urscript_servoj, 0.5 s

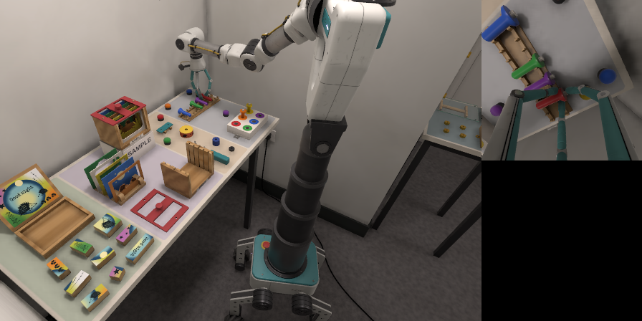R joints 33 33 5 52 24 -96 65, 496 -616 828, -9 4 -100, 4 -100 -5, 18, tips 0 -14 199, 13 8 199, -15 9 199. Torso joints 513. Base. Camera 180 680 1595, 5 -74 -68, -99 -11 4
servoj([0.5709, 0.5690, 0.0843, 0.8991, 0.4218, -1.6728, 1.1264])
rq_move(228)
set_thumb([0.000, -0.014, 0.199])
set_index([0.013, 0.008, 0.199])
set_middle([-0.015, 0.009, 0.199])
set_torso([0.513])
set_base([0.000, 0.000, 0.0000])

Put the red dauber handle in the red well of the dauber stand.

servoj([0.2876, 0.5157, 0.2584, 1.3508, 0.3892, -1.6221, 1.1717])
rq_move(250)
set_thumb([0.000, 0.000, 0.194])
set_index([-0.004, -0.003, 0.191])
set_middle([0.003, -0.002, 0.192])
